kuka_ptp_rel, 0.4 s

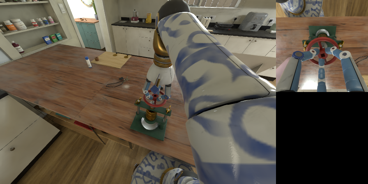R joints 31 -17 53 89 15 102 -36, 287 198 264, -2 1 -100, 51 86 0, 20, tips 0 -16 146, 17 8 147, -17 8 146. Torso joints 421. Base. Head 20 46. Camera 16 179 557, 65 24 -72, 34 -94 0

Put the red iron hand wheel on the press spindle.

PTP_REL {A1 -1.05, A2 -1.09, A3 -1.17, A4 3.30, A5 0.97, A6 -2.74, A7 -1.24}
GRIP(5.6)
